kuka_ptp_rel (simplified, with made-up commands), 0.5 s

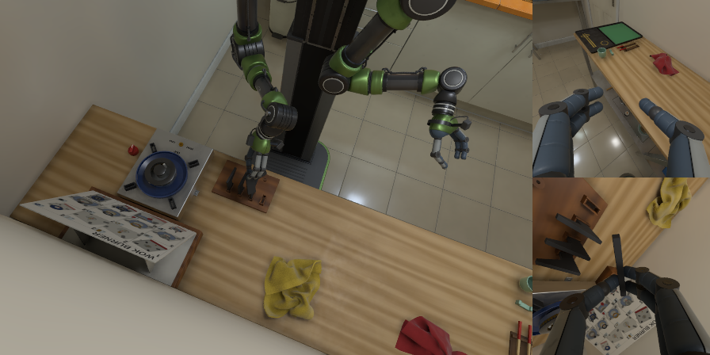R joints -37 -7 116 -30 -112 -5, 463 -72 207, 71 -1 -71, 54 66 53, 2, tips 0 -10 145, 12 9 147, -12 10 146. L joints 94 -26 137 65 -98 43, 240 517 309, 53 63 -57, 76 -65 0, 50, tips 0 34 145, 12 -33 147, -12 -33 147. Torso joints 814. Base. Camera 866 75 1190, -38 -9 -92, -33 94 4

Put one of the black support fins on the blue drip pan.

R: PTP_REL {A1 9.37, A2 -1.39, A3 5.27, A4 18.90, A5 0.00, A6 25.81}
R: GRIP(0.0)
L: GRIP(49.7)
